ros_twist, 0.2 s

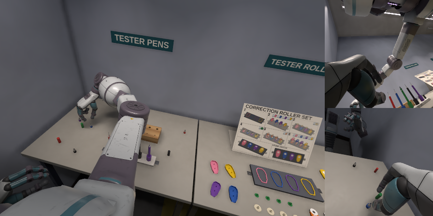R 706 263 925, -7 5 -100, -77 64 8, 11, tips 22 35 153, 24 80 155, 8 54 93. L 292 177 966, 78 -57 -26, -21 15 -97, 30, tips 22 -33 154, 30 -83 155, 6 -84 154. Base. Camera 74 -304 1598, 79 13 -60, 23 -97 8

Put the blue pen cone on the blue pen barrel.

right_twist: {linear: {x: 0.009, y: 0.000, z: -0.154}, angular: {x: 0.00, y: 0.00, z: 0.00}}
right_gripper: {position: 0.012}
right_thumb: {thumb_x: 0.000, thumb_y: 0.000, thumb_z: 0.000}
right_index: {index_x: 0.000, index_y: 0.000, index_z: 0.000}
right_middle: {middle_x: 0.000, middle_y: 0.000, middle_z: 0.000}
left_twist: {linear: {x: 0.000, y: 0.000, z: 0.000}, angular: {x: 0.00, y: 0.00, z: 0.00}}
left_gripper: {position: 0.030}
left_thumb: {thumb_x: 0.000, thumb_y: 0.000, thumb_z: 0.000}
left_index: {index_x: 0.000, index_y: 0.000, index_z: 0.000}
left_middle: {middle_x: 0.000, middle_y: 0.000, middle_z: 0.000}
cmd_vel: {linear: {x: 0.000, y: 0.000}, angular: {z: 0.00}}
